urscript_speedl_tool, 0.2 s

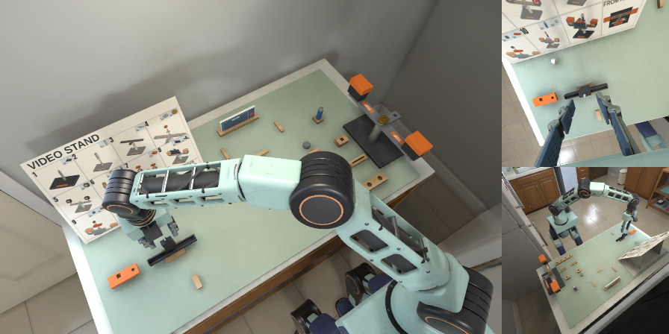R -231 828 241, 0 100 0, 86 0 51, 51. Base. Camera 987, 0 88 47, 100 0 0

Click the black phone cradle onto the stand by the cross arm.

speedl(in_tool([0.002, -0.006, 0.082, 0.00, 0.00, -0.04]), a=5)
rq_move(161)
set_base([0.000, 0.000, 0.00])
